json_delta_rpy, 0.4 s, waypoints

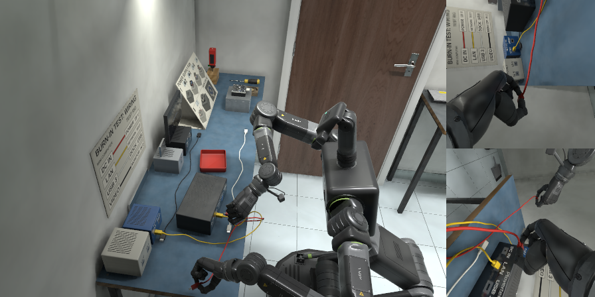R 471 149 103, 70 -8 -71, 10 99 -1, 2, tips 18 34 106, 19 57 107, 7 46 63, -10 43 55, -22 42 51. L 533 444 95, 57 44 -69, -61 79 0, 2, tips 18 -34 107, 18 -57 109, 7 -46 63, -10 -43 56, -22 -42 51. Base. Camera 378 1018 1112, 11 -78 -62, -99 -15 2

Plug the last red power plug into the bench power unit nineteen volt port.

{"right": {"position": {"x": -0.1, "y": -0.9, "z": 0.2}, "grip": 0.01, "thumb": {"thumb_x": 1.1, "thumb_y": 9.3, "thumb_z": -4.7}, "index": {"index_x": 1.3, "index_y": -9.8, "index_z": -6.7}, "middle": {"middle_x": 0.1, "middle_y": -1.4, "middle_z": 0.1}, "ring": {"ring_x": -0.3, "ring_y": -0.6, "ring_z": 0.2}, "little": {"little_x": 0.5, "little_y": -0.4, "little_z": 0.2}}, "left": {"position": {"x": -40.3, "y": 59.6, "z": -7.0}, "rotation": {"roll": 0.5, "pitch": -0.1, "yaw": 13.6}, "grip": 0.00, "thumb": {"thumb_x": 2.4, "thumb_y": -20.5, "thumb_z": -13.0}, "index": {"index_x": 4.6, "index_y": 20.0, "index_z": -15.0}, "middle": {"middle_x": 0.0, "middle_y": 0.0, "middle_z": 0.1}, "ring": {"ring_x": -0.6, "ring_y": 0.5, "ring_z": -0.5}, "little": {"little_x": 0.9, "little_y": -0.1, "little_z": -0.4}}, "base": {"forward": -0.6, "left": 0.6, "turn_left": 0.0}}
